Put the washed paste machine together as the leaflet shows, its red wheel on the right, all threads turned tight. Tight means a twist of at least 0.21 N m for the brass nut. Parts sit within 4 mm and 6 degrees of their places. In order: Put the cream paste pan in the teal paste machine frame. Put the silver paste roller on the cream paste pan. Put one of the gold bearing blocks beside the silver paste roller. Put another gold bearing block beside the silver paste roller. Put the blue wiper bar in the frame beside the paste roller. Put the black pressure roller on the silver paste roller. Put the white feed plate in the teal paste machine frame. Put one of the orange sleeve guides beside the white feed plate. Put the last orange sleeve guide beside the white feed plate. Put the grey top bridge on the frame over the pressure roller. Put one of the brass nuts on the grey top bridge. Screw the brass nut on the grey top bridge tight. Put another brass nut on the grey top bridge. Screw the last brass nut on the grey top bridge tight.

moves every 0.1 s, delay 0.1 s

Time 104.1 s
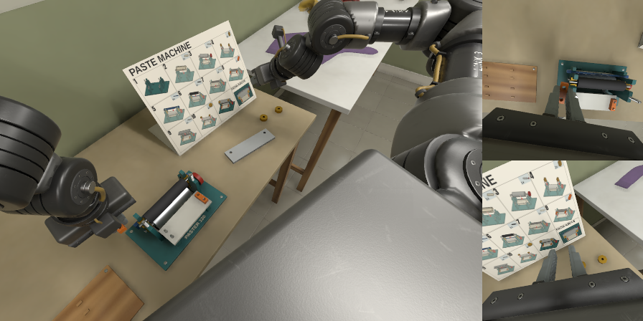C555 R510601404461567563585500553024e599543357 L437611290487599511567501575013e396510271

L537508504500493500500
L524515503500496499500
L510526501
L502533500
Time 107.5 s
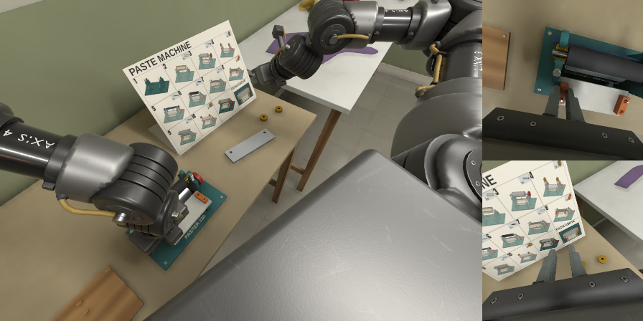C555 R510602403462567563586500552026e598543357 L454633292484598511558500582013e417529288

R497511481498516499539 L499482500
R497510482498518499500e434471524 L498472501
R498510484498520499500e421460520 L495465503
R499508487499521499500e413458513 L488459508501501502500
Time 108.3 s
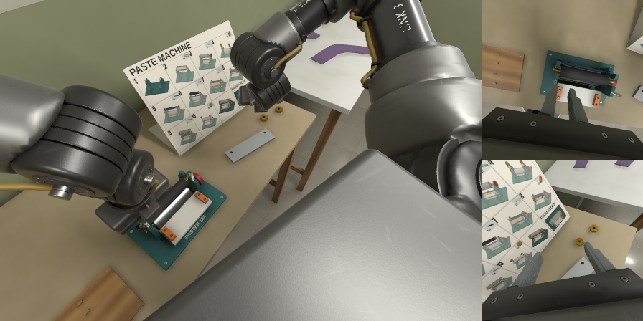C555 R509611390495571571600501506080e548522368 L447609297480597514559500581021e411508278

R500510489498521499500e438484484 L453472519506503508500e487471474
R500511489498521500500e448490484 L449477516507503509500
R499511489498520500500e461499488 L446482513507503509500
R499512489498520500500 L444487509508504509500
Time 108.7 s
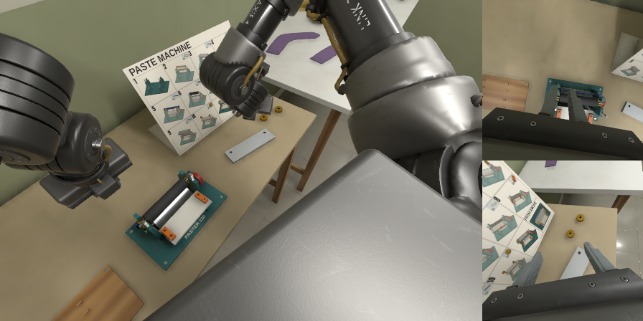C555 R509615385516572567597501477080e523516362 L428597305471593523562500578021e405497267

R499513490498520500500e473506492 L443490506508504509500
R499514490498520501500e474504491 L443493501508504510500
R499514490498520501500e479508494 L443496497508503510500
R499516490498520501500e485514498 L443499494509503509500
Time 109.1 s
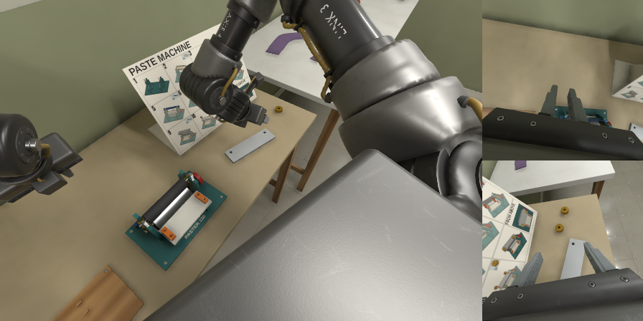C555 R509620381533574558587500450080e511518358 L405593307461586534566500575021e393496257

R500519490498520501500 L445501491508503508500
R500524491499519501500 L445502488508503508500
R499527492499517501500 L446503486508503508500
R499528495499511501500 L447505484507503507500
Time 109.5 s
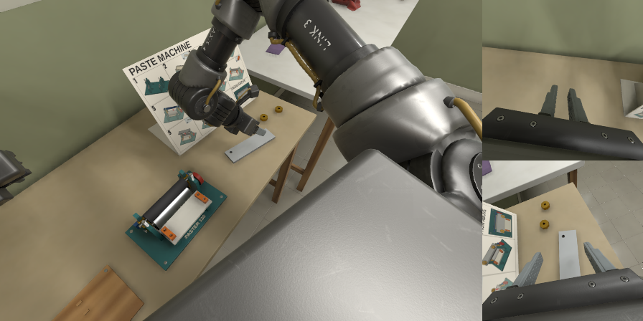C555 R508627378546576547571500430080e506525358 L384593304454577544569500572021e377501245

R500524497499505501500 L448507482507503507500
R501514499 L448508481507503506500e457543437
R500505499500500500500 L449509480506502506500e461548429
L449509480505502505500e471548426
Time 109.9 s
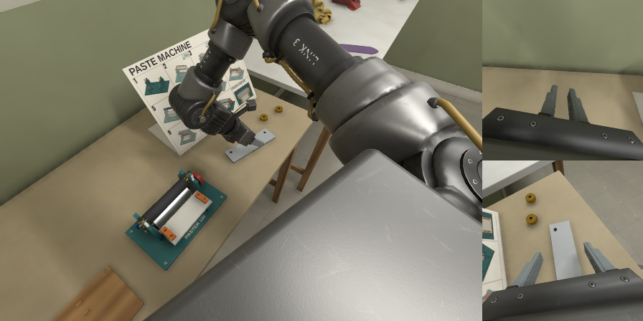C555 R508638376551577539561500421080e504534359 L360596297449566554573500569021e359515223

L449511480505502504500e481546426
L452510483504502503500
L456510487503501503500
L466508492
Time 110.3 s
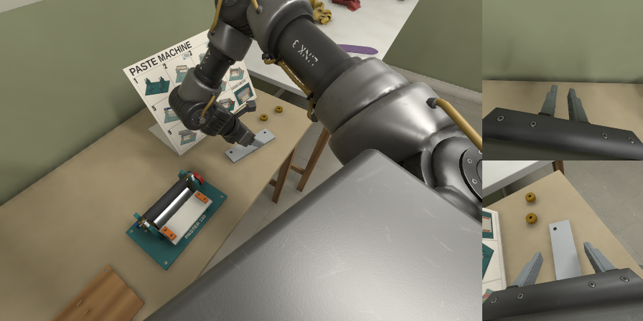C555 R508638376551577539561500421080e504534360 L339600289446560559574500567021e351533195

R501500501 L476506497502501501500
L488503500
hold
hold
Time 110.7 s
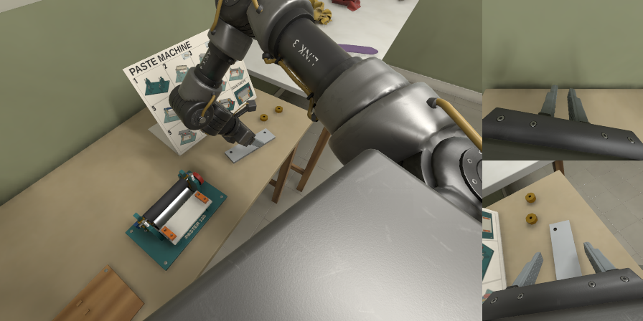C555 R508638376551577539561500421080e504534359 L328603286445558561574501567021e351540185

L501499501
hold
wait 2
L501500501
hold
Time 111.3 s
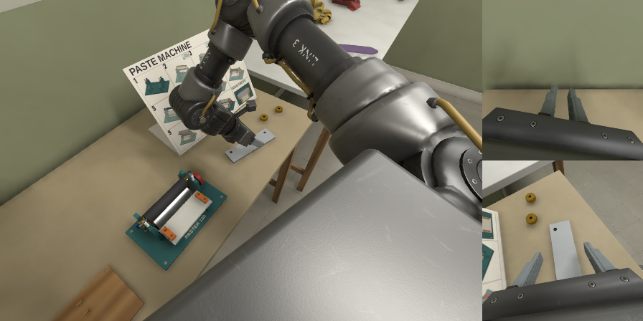C555 R508638376551577539561500421080e504534359 L328603286445558561575500567021e351540185

hold
hold
R500506499
R499512499500500500483
R499517500
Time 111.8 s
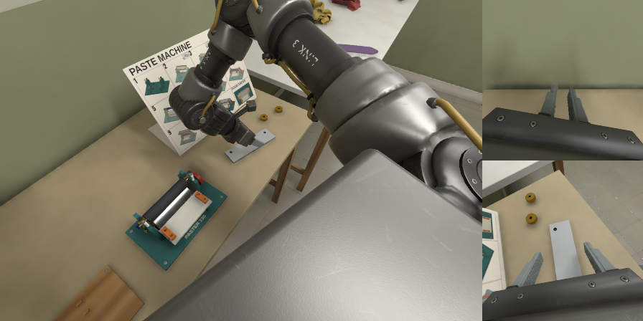C555 R508638376551577539561500421080e503535359 L328603287445558561575500567021e351540185

R500519500
R500516500
R500512499500500501500
R500506500
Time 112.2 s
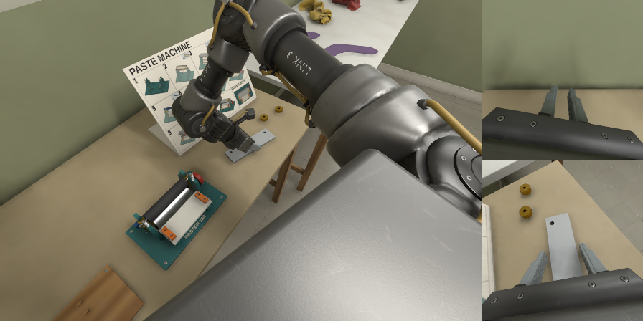C555 R508645376551576539561500421063e502541359 L328603287445558561575500567021e351540185

hold
hold
R500500500500500500460
R500500500500500500460
R500500500500500500460
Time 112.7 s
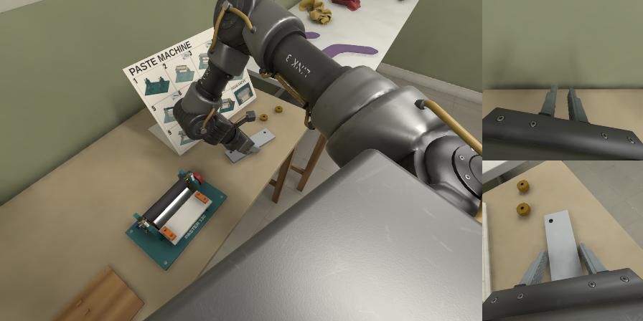C555 R508647376550577539561500421063e502542360 L328603287445558561575500567021e351540185

R501499500500500500460
R501499500500500500490
R500499500500500500490
R500499500500500500490
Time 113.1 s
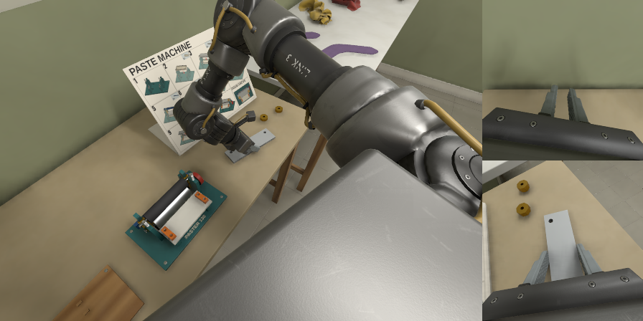C555 R508647376551577539561500421054e502542360 L328603287445558561575500567021e351540185

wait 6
R500499499
hold
hold
hold
R500489500e499489498
R498477500
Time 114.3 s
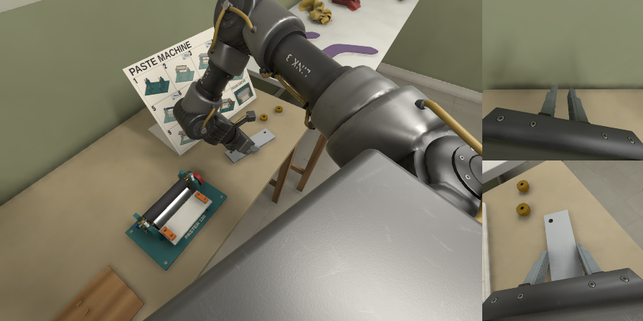C555 R508647375550577539561500421054e502542360 L328603287445558561575500567021e351540185

R493463501500496500500
R488455502500492500500
R481455504500487500500
R476459506500484499500
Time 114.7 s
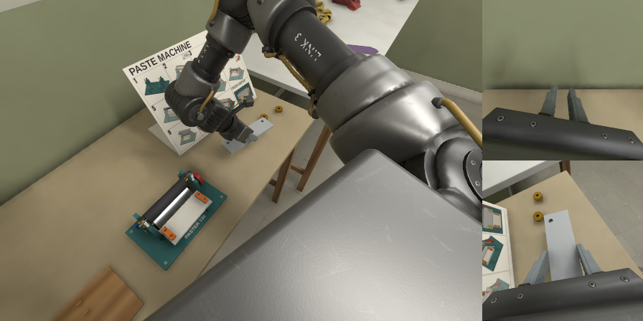C555 R505632376547577543567500426054e503530358 L328603287445558561575500567021e351540185

R473467505500482499500e495470487
R473472504500481500500e497474488
R475477503501480500500e498477489
R476481503500480500500
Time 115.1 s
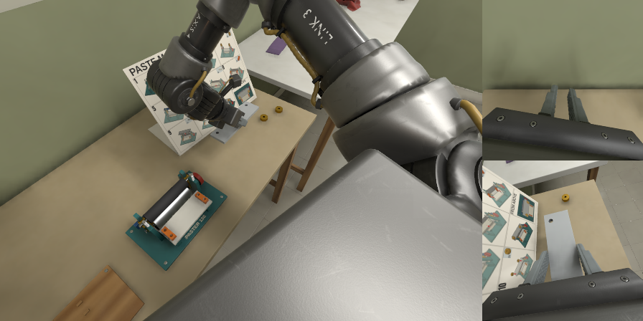C555 R494619378535577554584500446054e503518354 L328603287445558561575500567021e351540185

R477483502500481500500
R477484501500481500500
R478486500500481500500
R478487499500480500500
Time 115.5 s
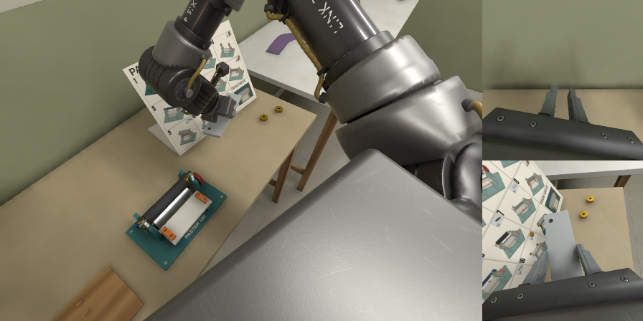C555 R484612379518577561596500472054e503511351 L328603287445558561575500567021e351540185

R479488498500480500500
R479488498500480501500
R480489497500481501500
R480491497500481500500e517500509
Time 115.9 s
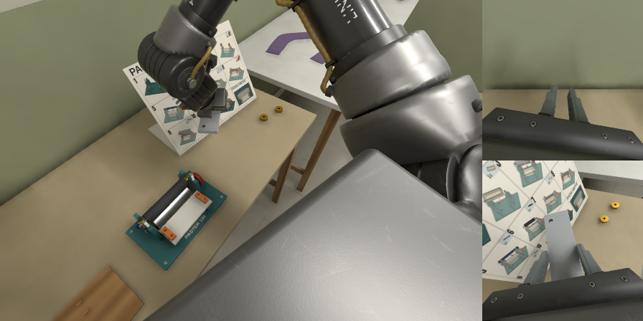C555 R476608378503577564600500496054e507507351 L328603287445558561575500567021e351540185

R480491496500480500500e519503511
R481492495500481500500e521506513
R482492494500481501500e523508514
R483493493500481501500
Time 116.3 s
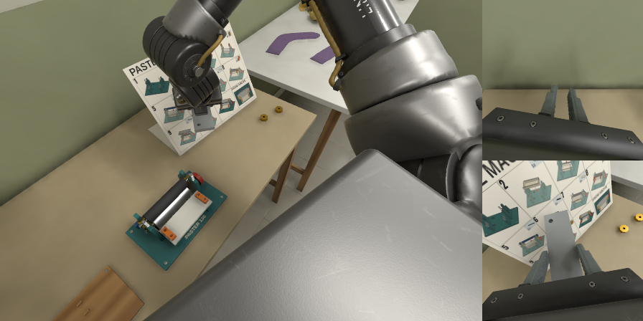C555 R468604377485577562597500524054e515507355 L328603287445558561575500567021e351540185

R483493493500480501500e524508512
R483493492500480500500e525514514
R484494491500480500500e525514513
R485495490500480500500
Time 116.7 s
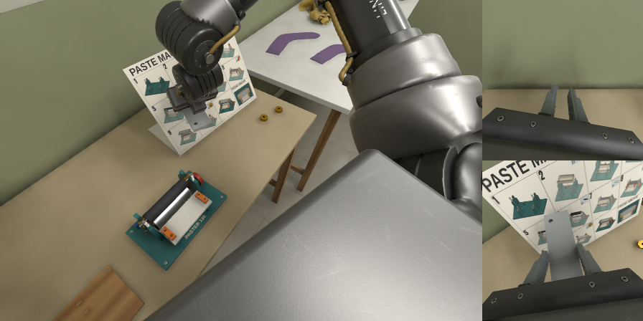C555 R460602373467577554585500553054e525511360 L328603287445558561575500567021e351540185

R485495489500480501500
R486495488500481501500
R487495487500481500500
R488496486500480500500
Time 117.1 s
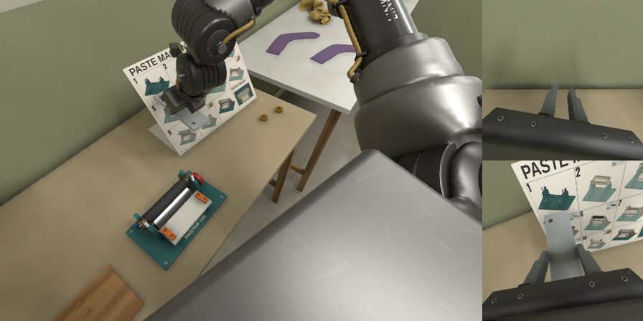C555 R454600369453577543567500574054e533515364 L328603287445558561575500567021e351540185

R488496486500480500500
R489497485500480501500
R490498484500480501500
R492498483500480500500
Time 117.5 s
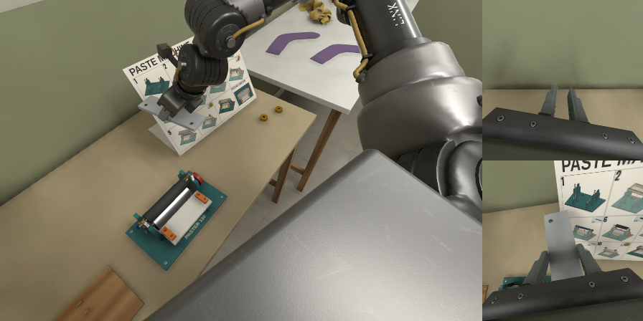C555 R449599363443577528544500590054e540519366 L328603287445558561575500567021e351540185

R492498482500481500500e508505502
R493499481500481500500e507504502
R494500480500480500500e506506502
R495499480500480500500e505506502
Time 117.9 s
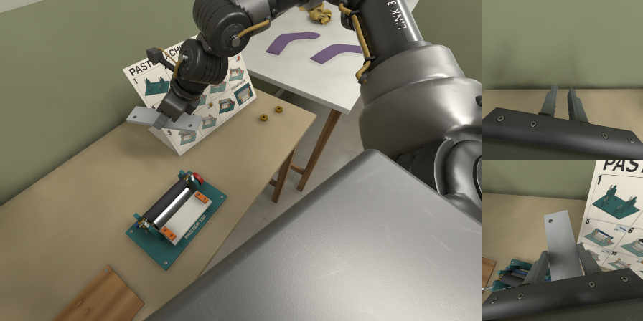C555 R446599356437577511517500599054e544522368 L328603287445558561575500567021e351540185

R496500480499481500500e503506502
R497500480499481500500e502506502
R498501478500480500500e499505501
R499501477500480501500e497503500
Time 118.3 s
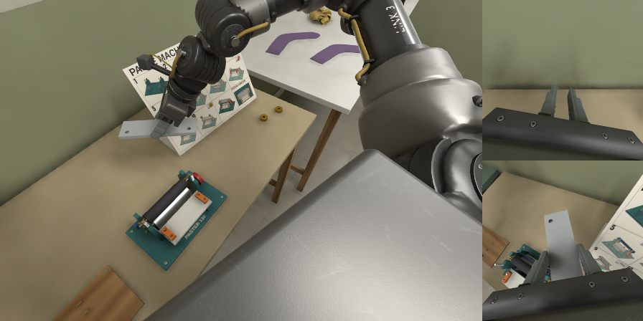C555 R444599347437577493489500599054e545525368 L328603287445558561575500567021e351540185

R500502476500480501500
R501502476500481500500
R502503475500481500500
R503504474500481500500
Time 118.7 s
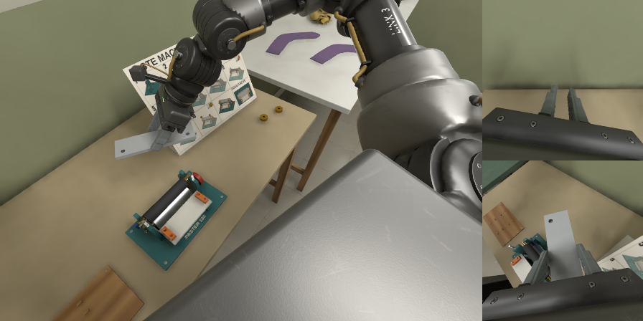C555 R444600337441577476461500592054e543526369 L328603287445558561575500567021e351540185

R504506472500481500500
R505506471500481500500
R507508469499480500500
R510510467499480500500
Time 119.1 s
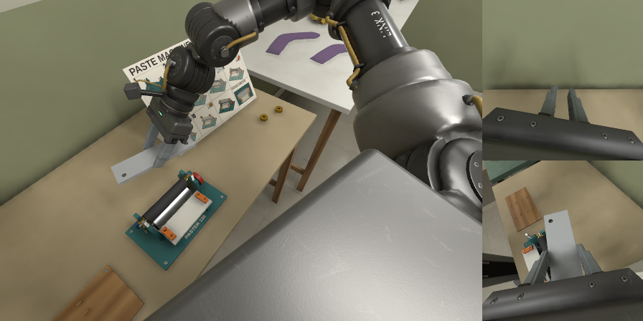C555 R446603326450577461438500578054e539528369 L328603287445558561575500567021e351540185

R512514465500482500500e485503499
R512517466500484500500
R509520475500489500500
R506519486500495500500
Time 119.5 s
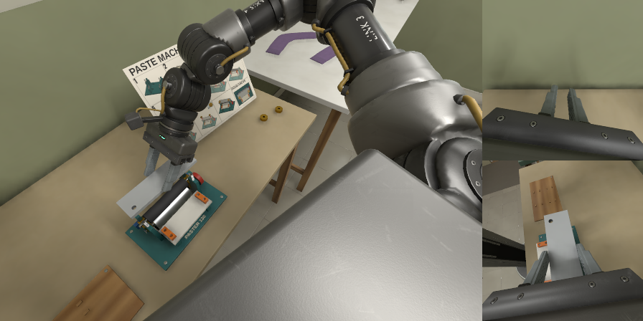C555 R450608313460577450422500562054e533530368 L328603287445558561575500567021e351540185

R503511495
R502504499
R501499500500500500500
hold
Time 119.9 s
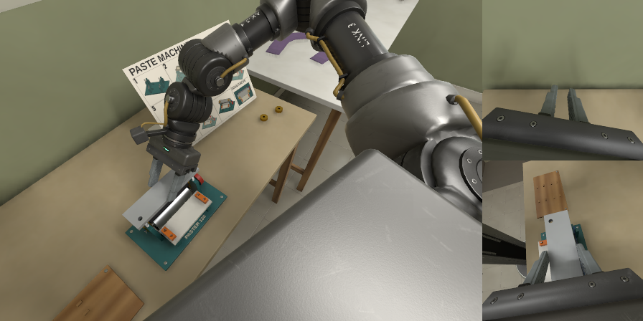C555 R451614310463577448419500558054e530534369 L328603287445558561575500567021e351540185

hold
hold
hold
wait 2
R500501500
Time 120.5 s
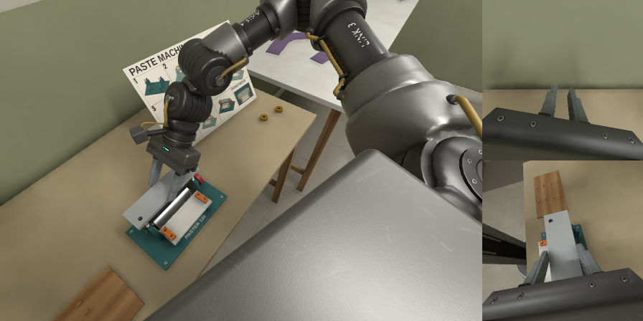C555 R451614310463577448419500558054e530533369 L328603287445558561575500567021e351540185

R500502500499499500500
R500503500
R500504500
R501505500
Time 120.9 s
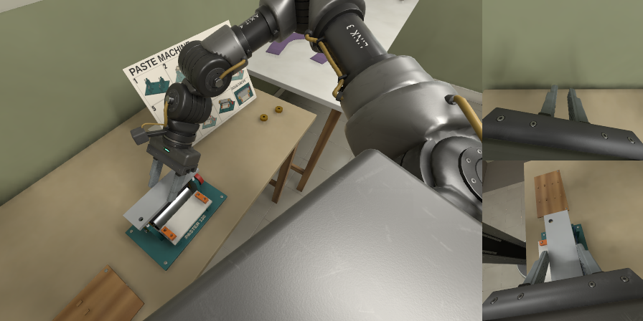C555 R451615310463577447418500558054e530534369 L328603287445558561575500567021e351540185

R501505500
R501505500
R500505500
R500505500
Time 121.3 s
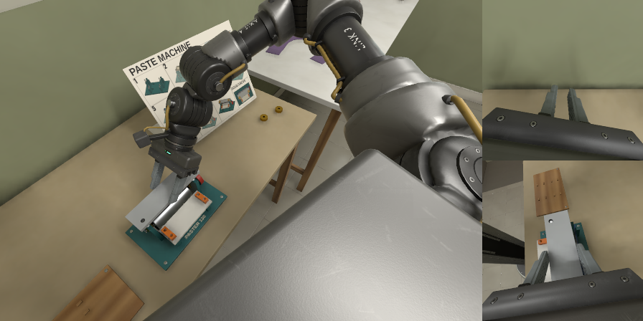C555 R452617310463577448418500558054e530536369 L328603287445558561575500567021e351540185

R500505500
R501505499
R501505499
R500505500
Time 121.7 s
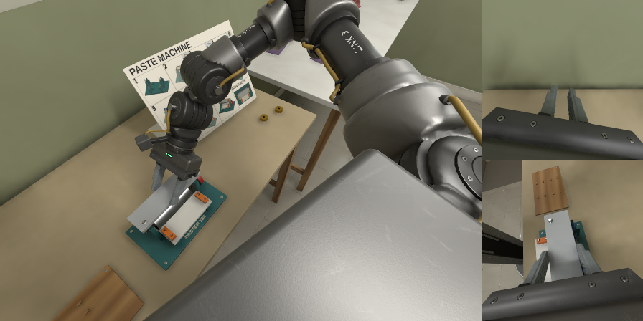C555 R452620310463577448418500558054e529538369 L328603287445558561575500567021e351540185

R500505500
R500505500
R500505500
hold
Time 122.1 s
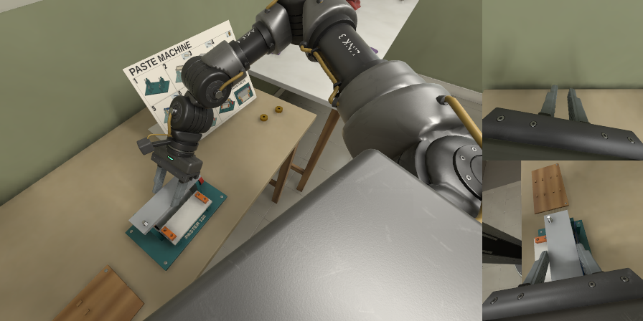C555 R452622310463577447418500558054e529540370 L328603287445558561575500567021e351540185

hold
R501500500
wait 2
R500501500500500500510
R500501500500500500508
hold
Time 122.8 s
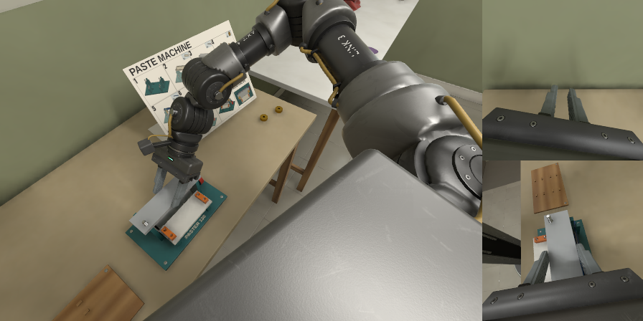C555 R451623310463577447418500558054e529541370 L328603287445558561575500567021e351540185

hold
R500495500
R501486500
R508478503501501500500e512480500
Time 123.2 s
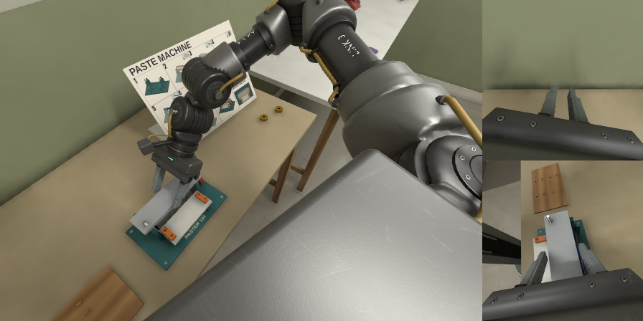C555 R451622310463577447418500558062e529540369 L328603287445558561575500567021e351540185

R521475509502503499500
R534476516503505498500
R544481522503507497500
R548487527504508496500e556483498
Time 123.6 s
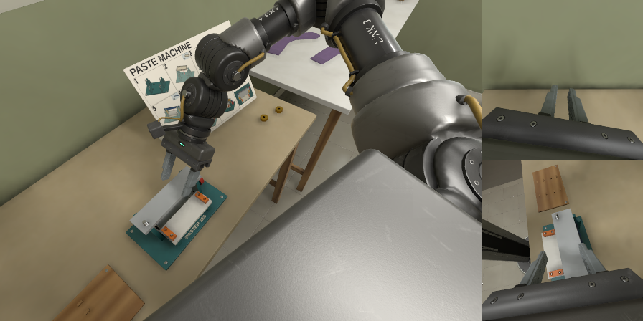C555 R461612315462579452421500562062e539532370 L328603287446558561575500567021e351540185

R549491530505509495500e555484494
R548493533505511495500e557489491
R546495535505512494500e554492489
R545498537506512493500e549497488
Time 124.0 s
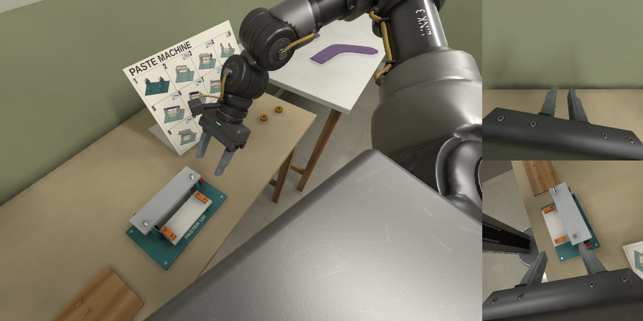C555 R481608327460584463431500573062e562526368 L328603287445558561575500567021e351540185

R545499540506513492500e546505488
R544501542505514492500
R542502545505515491500
R541504547505515490500 L500500500
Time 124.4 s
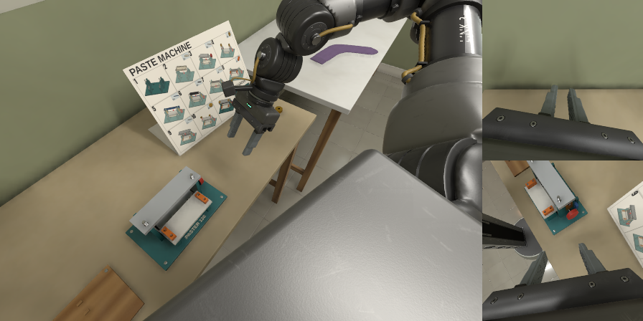C555 R498608344463590477446500584062e582528363 L328603287445558561575500567021e351540185

R538504548505515490500e520509492
R536506549505515490500
R534507549504515490500
R532508551504514490500
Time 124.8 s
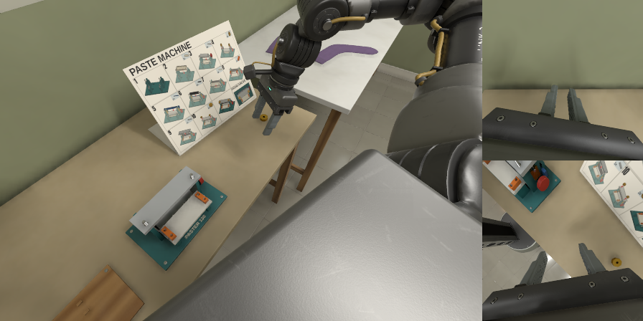C555 R512609361470595488463500593062e592531359 L328603287445558561575500567021e351540185

R531510553503514489500
R528512553502514490500
R525513553502514490500e483496508
R523515553502513491500e477496510
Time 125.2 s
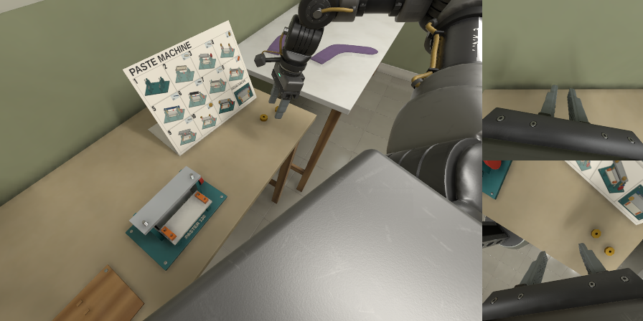C555 R526614384483599497484501599062e591532360 L328603287445558561575500567021e351540185

R521517553502511491500
R518520552501510492500
R515524552501510493500
R511529548501508494500e462521516
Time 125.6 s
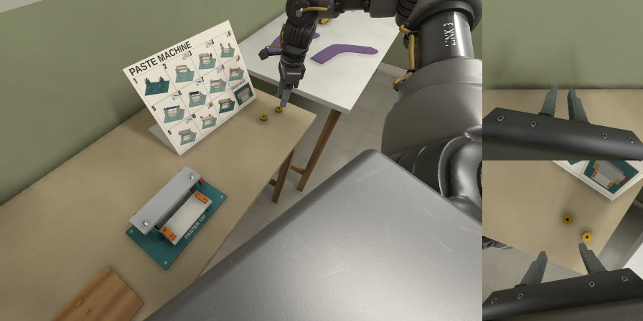C555 R533621406494600499500501600062e581532365 L328603287445557561575500567021e351540185

R508535541501506495500
R505536528501504497500
R503531515e485525506
R501520505
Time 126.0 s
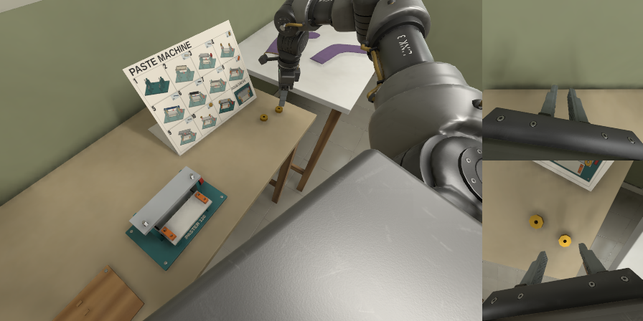C555 R536634420500600499508501600062e566541370 L328603287445558561575500567021e351540185

R500509501
hold
R499500500
hold
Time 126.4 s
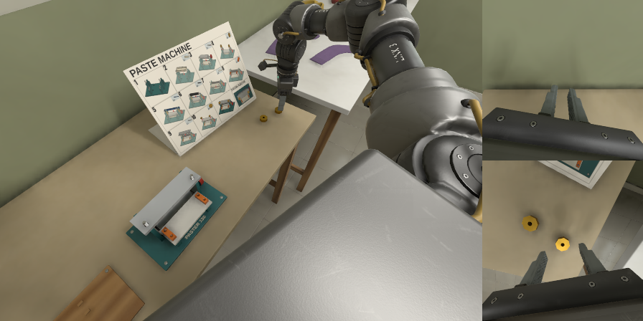C555 R536639420500600500508500600062e565546371 L328604287445558561575500567021e351540185

hold
hold
R501500500
R501501500
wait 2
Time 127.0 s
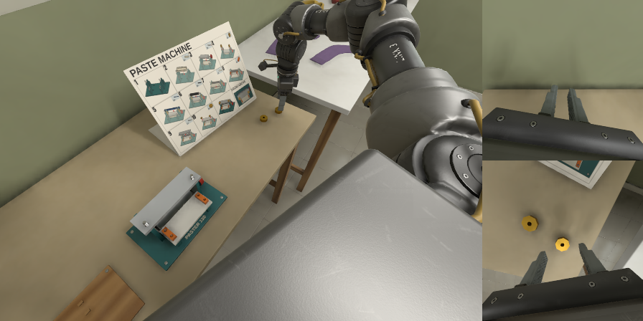C555 R537639421500600500508500600062e565546371 L328604287445558561575500567021e351540185

hold
R499506500
R498512500500500500477
R498517500
R499518501
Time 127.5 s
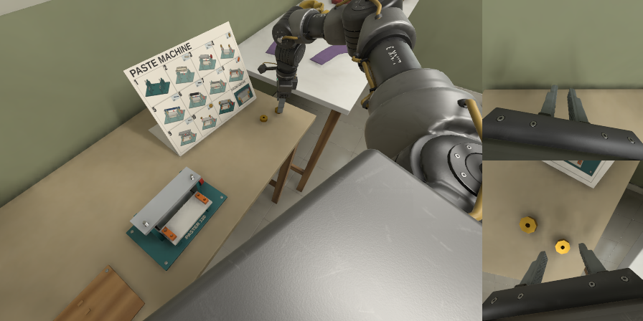C555 R536643421500600500508500600062e564548371 L328604287445558561575500567021e351540185

R500516500
R500512500
R500506500500500500500
hold
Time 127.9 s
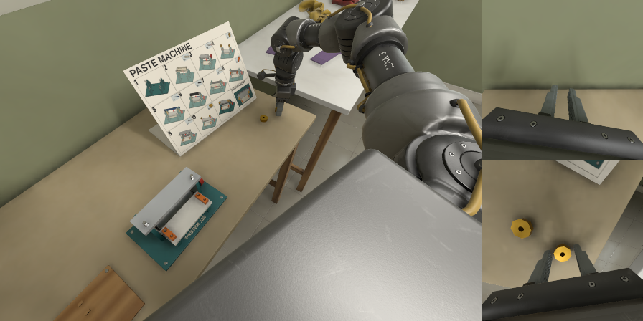C555 R536649421500600500508500600039e562552371 L328604287445558561575500567021e351540185

hold
R500500500500500500462
hold
hold
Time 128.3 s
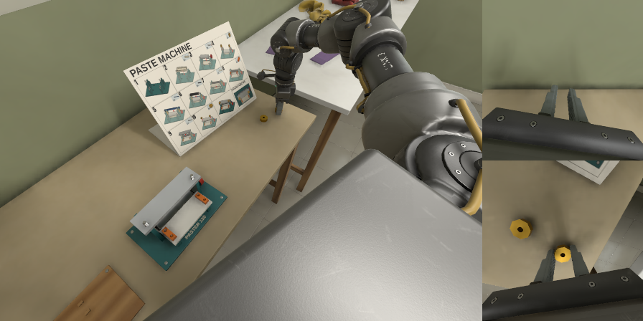C555 R536649421500600500508500600029e562552371 L328604287445558561575500567021e351540185

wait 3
R500490499
R498479497
R491469488500498500500
R484467477500497500500
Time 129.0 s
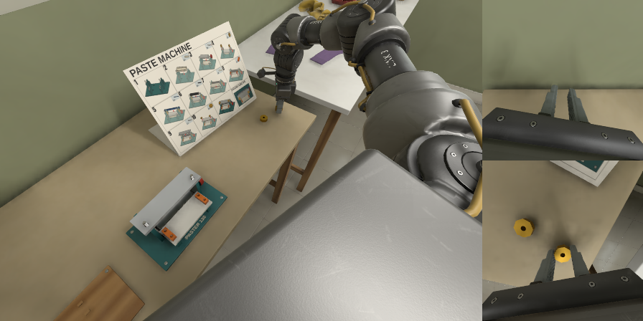C555 R536645420500600500508500600029e563550371 L328604287445558561575500567021e351540185

R476469467500495500500
R473474461499494500500
R469478457499493500500
R468481456499492500500
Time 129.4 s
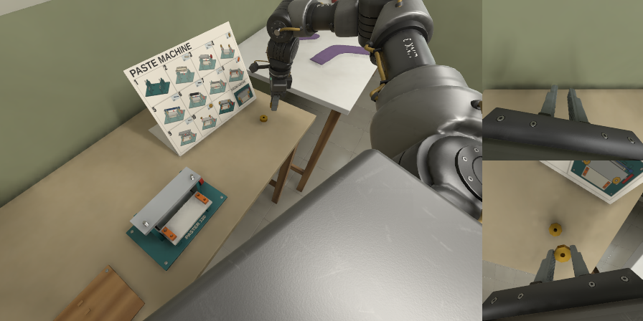C555 R527633409500600501501499600029e569542370 L328604287445558561575500567021e351540186

R467484455499491500500e491485499
R467485455499491500500e487481499
R467487455499491500500
R466487454499490500500
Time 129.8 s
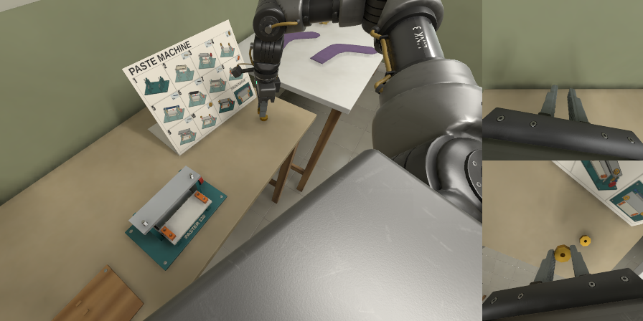C555 R514624390500600501490499599029e567534369 L328603287445558561575500567021e351539185

R467489454499490500500
R467490455499490500500e470482500
R466490454499489500500e464478498
R466490454499489500500
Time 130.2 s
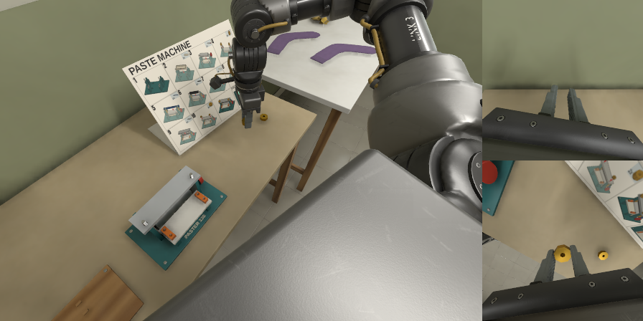C555 R501620372500600500476500597029e558529369 L328602287445558561575500567021e351539185

R466491454499489500500
R467492454500489500500
R467493454500489500500
R467493454499489500500e453490490
